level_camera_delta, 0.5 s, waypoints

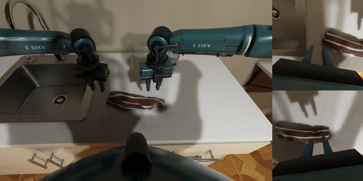R 69 387 367, 0 100 6, 99 -1 14, 29. L -159 392 367, -2 100 7, 99 3 -15, 30. Base. Head 0 48. Camera 1403, 0 74 67, 100 0 0

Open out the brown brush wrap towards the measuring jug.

R493502507494516502500 L502500510492484499500 B500500500 E500500
